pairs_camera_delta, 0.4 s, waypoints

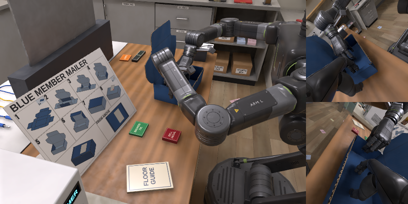R 150 -86 1162, -1 81 59, -57 48 -67, 52, tips 15 13 124, 24 80 126, 6 80 125, -10 40 66, -21 39 60. L 88 -37 1027, -3 83 56, -42 50 -76, 30, tips 15 -25 124, 23 -70 126, 6 -70 125, -10 -40 72, -21 -39 59. Base. Camera 637, 0 -81 -59

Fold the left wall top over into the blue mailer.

R: position x=+2 y=+12 z=+10 rotation rx=-0.8 ry=-0.1 rz=+0.1 grip=+1 thumb thumb_x=+0 thumb_y=+0 thumb_z=+1 index index_x=+0 index_y=+0 index_z=+0 middle middle_x=+0 middle_y=+1 middle_z=+0 ring ring_x=+0 ring_y=+0 ring_z=+0 little little_x=+0 little_y=+0 little_z=+0 | L: position x=+0 y=+0 z=+3 rotation rx=+2.4 ry=+1.1 rz=-1.5 grip=-6 thumb thumb_x=+0 thumb_y=-6 thumb_z=+1 index index_x=+0 index_y=+1 index_z=+0 middle middle_x=+0 middle_y=+1 middle_z=+0 ring ring_x=+0 ring_y=+0 ring_z=-4 little little_x=+0 little_y=+0 little_z=+0 | base forward=+0 left=+0 turn_left=+0.0
